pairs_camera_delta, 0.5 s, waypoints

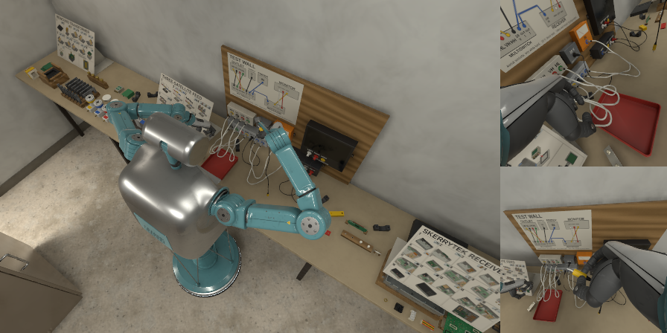R 48 -133 1126, -57 6 82, 71 -46 52, 0, tips 18 35 106, 19 56 108, 7 45 62. L -235 -155 1562, 10 72 68, -91 34 -23, 10, tips 17 -29 107, 18 -65 108, 6 -43 74. Base. Camera 1418, 1 -54 -84

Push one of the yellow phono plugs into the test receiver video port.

R: position x=+1 y=+1 z=+0 rotation rx=+0.0 ry=+0.0 rz=+0.0 grip=-1 thumb thumb_x=+1 thumb_y=+8 thumb_z=-4 index index_x=+1 index_y=-8 index_z=-5 middle middle_x=+0 middle_y=+0 middle_z=+0 | L: position x=+1 y=+0 z=+0 rotation rx=+0.1 ry=-0.1 rz=+0.0 grip=-1 thumb thumb_x=+0 thumb_y=+1 thumb_z=+0 index index_x=+0 index_y=-1 index_z=+0 middle middle_x=+0 middle_y=+0 middle_z=-1 | base forward=+4 left=+33 turn_left=+0.0
